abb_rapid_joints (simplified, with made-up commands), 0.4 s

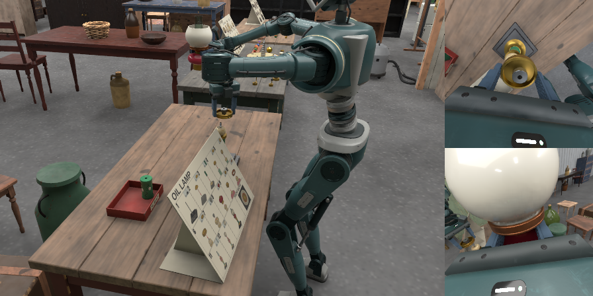R joints 96 28 -125 55 -141 -57 -118, 656 -81 401, 27 96 -1, 96 -27 1, 53. L joints 94 46 -104 118 -93 79 31, 392 163 244, 1 0 -100, -66 -75 -1, 69. Torso joints 441. Base. Camera -212 1355 805, 40 -78 -48, -89 -46 1
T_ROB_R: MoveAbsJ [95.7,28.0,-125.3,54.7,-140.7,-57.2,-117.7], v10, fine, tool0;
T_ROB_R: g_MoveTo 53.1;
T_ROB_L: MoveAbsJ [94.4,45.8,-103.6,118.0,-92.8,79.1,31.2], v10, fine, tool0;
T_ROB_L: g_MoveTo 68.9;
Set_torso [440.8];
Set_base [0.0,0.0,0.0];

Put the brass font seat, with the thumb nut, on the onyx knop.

T_ROB_R: MoveAbsJ [96.1,28.3,-125.3,55.3,-140.7,-56.9,-117.7], v10, fine, tool0;
T_ROB_R: g_MoveTo 50.0;
T_ROB_L: MoveAbsJ [93.8,47.9,-105.1,117.6,-94.2,77.9,28.9], v60, fine, tool0;
T_ROB_L: g_MoveTo 62.9;
Set_torso [439.8];
